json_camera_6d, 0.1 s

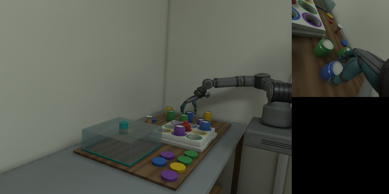R 277 98 1424, -3 98 18, -100 -4 3, 65, tips 13 0 105, 18 78 106, 3 78 106. Base. Camera 420, 4 -98 -18
{"arm": {"position": [0.277, 0.098, 1.424], "rotation": [-0.038, 0.176, -0.984, -0.999, -0.041, 0.031], "gripper": 0.065, "thumb": [0.013, 0.000, 0.105], "index": [0.018, 0.078, 0.106], "middle": [0.003, 0.078, 0.106]}, "base": [0.000, 0.000, 0.000]}

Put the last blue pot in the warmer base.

{"arm": {"position": [0.277, 0.111, 1.426], "rotation": [-0.038, 0.177, -0.983, -0.999, -0.040, 0.031], "gripper": 0.058, "thumb": [0.013, 0.004, 0.105], "index": [0.018, 0.076, 0.106], "middle": [0.004, 0.073, 0.106]}, "base": [0.000, 0.000, 0.000]}
